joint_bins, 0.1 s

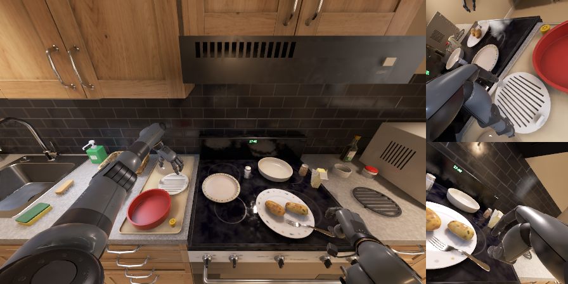R joints 1 45 -25 119 -7 -45 55, 590 -231 127, 48 4 -88, 88 2 48, 22, tips 17 27 123, 25 66 124, 6 67 124, -14 66 121. L joints 52 55 -21 36 87 -95 -102, 601 519 111, 9 11 -99, -12 99 10, 96, tips 17 10 123, 29 -102 125, 6 -104 125, -18 -104 121. Torso joints 776. Base. Camera 133 38 642, 79 36 -50, 41 -91 0

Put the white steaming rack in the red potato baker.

128 127 128 128 127 128 128 61 128 128 128 128 128 128 128 128 128 128 128 128 139 122 128 105 123 123 121 255 128 128 128 128 128 128 128 128 128 128 128 128 128 128 128 128
